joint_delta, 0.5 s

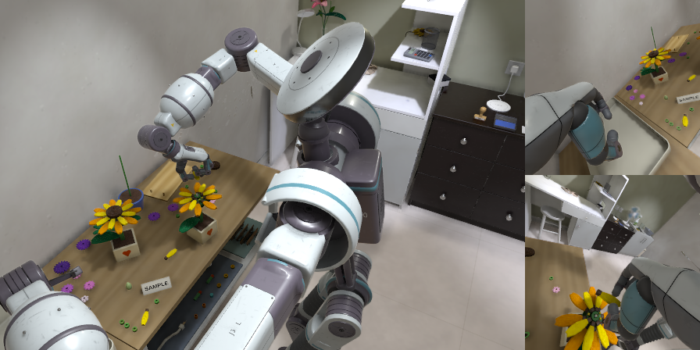R joints 115 38 -116 112 -67 102 28, 497 -190 290, -5 1 -100, -75 -66 3, 7, tips 24 38 133, 26 76 135, 9 54 88. L joints 110 85 -100 112 91 -50 -3, 602 439 353, 0 0 -100, -87 49 0, 14, tips 24 -34 133, 26 -82 135, 9 -54 93. Torso joints 544. Base. Camera -88 828 1271, 24 -73 -64, -95 -31 0

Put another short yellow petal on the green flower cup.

R453436493509471460513498t500501499i500498499m500500501 L501501501502499500501500t500500500i500500500m500500500 B500500500
